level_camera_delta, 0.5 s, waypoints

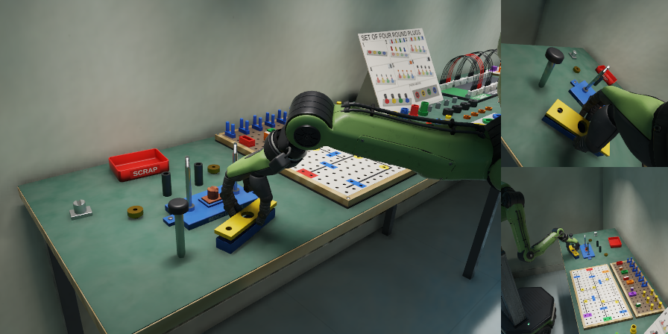R 4 376 608, 3 100 5, -82 0 57, 39, tips 16 20 124, 24 73 125, 7 74 125, -10 43 55. Base. Camera 1174, 1 42 91, 100 -2 0

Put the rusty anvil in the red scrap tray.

R480465528498517502504t499497500i499502500m500503500r500497511 B500500500
